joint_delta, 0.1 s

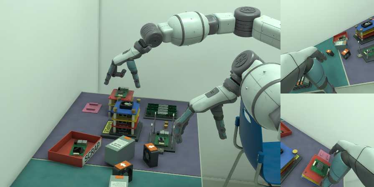R joints -35 110 58 82 79 -48 34, 826 -622 143, 0 0 -100, 96 -27 0, 85, tips 22 -14 152, 21 130 153, 9 54 93. L joints 119 29 -83 123 54 -98 90, 641 -50 179, 0 0 -100, -100 0 0, 119, tips 22 14 152, 30 -130 154, 6 -130 154. Torso joints 367. Camera 1000 915 695, -15 -92 -36, -99 15 5

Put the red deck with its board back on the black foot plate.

R495501497501497508505501t500500500i500500500m500500500
